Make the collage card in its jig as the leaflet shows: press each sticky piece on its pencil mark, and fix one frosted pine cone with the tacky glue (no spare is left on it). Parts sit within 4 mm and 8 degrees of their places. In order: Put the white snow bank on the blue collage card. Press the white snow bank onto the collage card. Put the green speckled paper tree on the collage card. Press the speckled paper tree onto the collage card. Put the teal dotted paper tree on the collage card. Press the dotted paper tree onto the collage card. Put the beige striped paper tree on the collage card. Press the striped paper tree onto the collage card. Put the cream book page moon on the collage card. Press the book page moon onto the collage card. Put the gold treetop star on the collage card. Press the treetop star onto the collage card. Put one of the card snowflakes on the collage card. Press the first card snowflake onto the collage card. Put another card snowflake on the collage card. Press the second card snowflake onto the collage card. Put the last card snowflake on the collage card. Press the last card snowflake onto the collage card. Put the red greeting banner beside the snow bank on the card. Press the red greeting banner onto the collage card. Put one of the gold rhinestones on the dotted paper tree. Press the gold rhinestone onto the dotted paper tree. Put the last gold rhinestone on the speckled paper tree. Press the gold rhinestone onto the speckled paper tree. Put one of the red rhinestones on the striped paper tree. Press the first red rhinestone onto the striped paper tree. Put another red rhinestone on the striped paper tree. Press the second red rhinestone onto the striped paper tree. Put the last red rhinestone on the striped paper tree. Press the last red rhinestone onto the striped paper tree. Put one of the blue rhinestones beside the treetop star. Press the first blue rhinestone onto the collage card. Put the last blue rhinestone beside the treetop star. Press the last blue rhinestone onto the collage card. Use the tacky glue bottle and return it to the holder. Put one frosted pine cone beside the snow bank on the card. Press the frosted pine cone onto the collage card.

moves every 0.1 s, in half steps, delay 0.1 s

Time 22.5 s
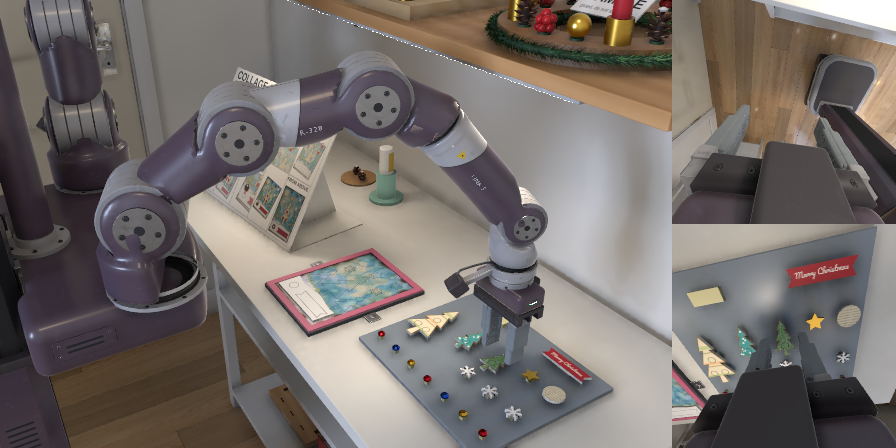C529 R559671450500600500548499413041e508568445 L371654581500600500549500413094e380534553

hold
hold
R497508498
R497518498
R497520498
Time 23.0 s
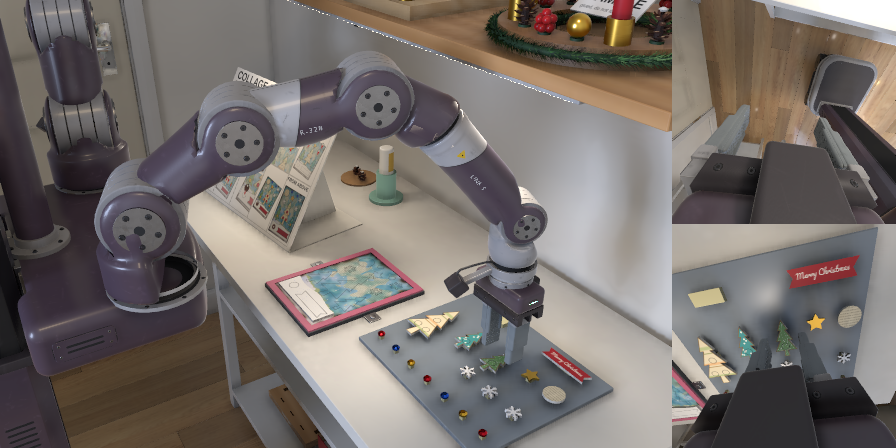C529 R559672451500600500548499412041e509568445 L371654581500600500549500413094e380534553

R498518499
R498512499
R498506499
hold
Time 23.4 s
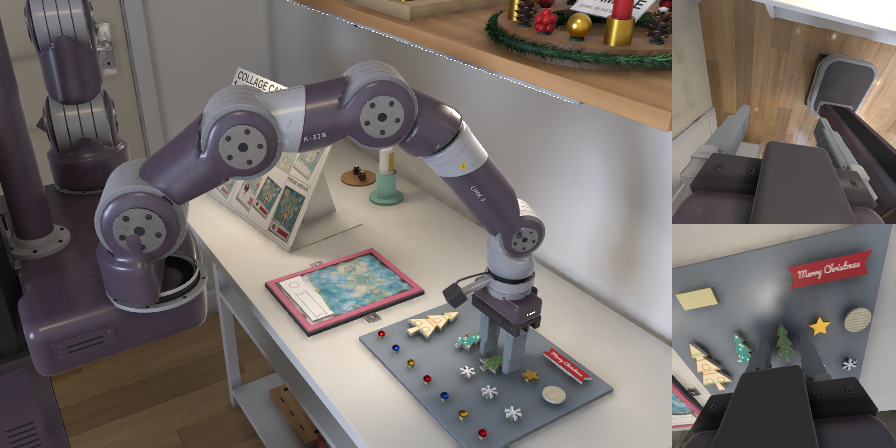C529 R559676451500600500548500412041e510571445 L371654581500600500549500413094e380534553

R498500499
R500498500500500500460
hold
R498498499
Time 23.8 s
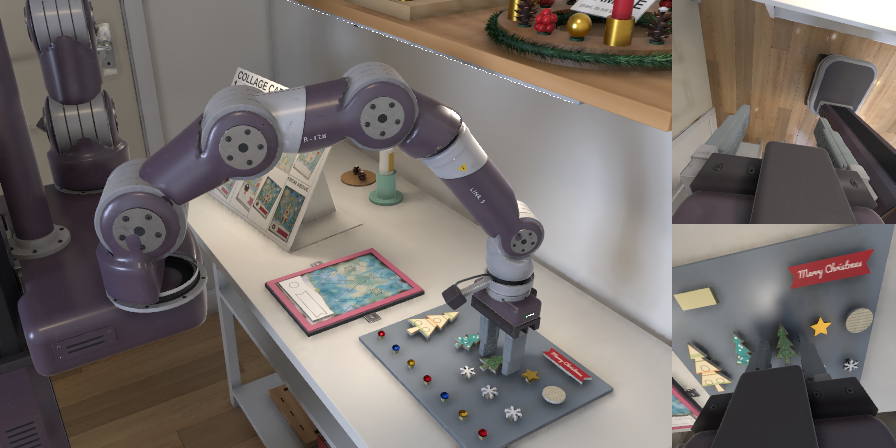C529 R559677451500600500548500412041e510571445 L371654581500600500549500413094e380534553

hold
hold
hold
R497484501
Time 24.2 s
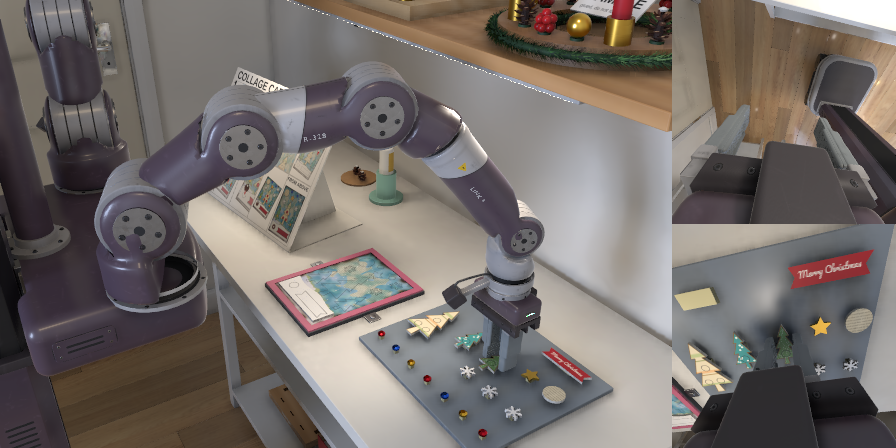C529 R559676451500600499548499413025e510571445 L371654581500600500549500413094e380534553

R491470508
R467468530
R441476552
R424484570
